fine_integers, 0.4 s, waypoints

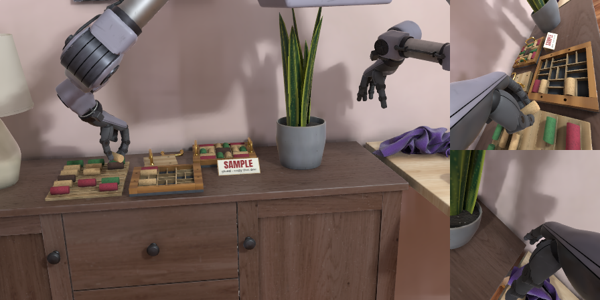R 301 -328 185, 0 1 -100, 100 0 0, 96, tips 15 -12 123, 26 105 124, 5 106 125, -16 106 122, -40 102 103. L 366 435 89, 9 2 -100, -55 84 -3, 17, tips 15 -29 124, 22 -61 125, 5 -61 125, -12 -43 56, -28 -40 51. Base. Camera -1003 505 499, 92 -26 -29, -28 -96 -3
30083,-32843,18529,-22138,-22183,-186,9600,1503,-1204,12307,2592,10542,12444,500,10633,12532,-1610,10618,12174,-3972,10202,10319,36626,43493,8895,-8717,29233,-87,1733,1506,-2854,12405,2168,-6091,12534,500,-6084,12511,-1175,-4256,5558,-2777,-4027,5062,0,0,0

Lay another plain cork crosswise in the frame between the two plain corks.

30100,-32849,18537,-22114,-22182,-194,9600,1499,-1201,12307,2592,10539,12445,500,10631,12533,-1610,10615,12175,-3972,10200,10320,34125,37875,7673,-1098,30059,-184,277,1615,-4009,12118,2167,-5549,12382,500,-5648,12358,-1164,-4260,5550,-2736,-3953,5122,-10,19,-1
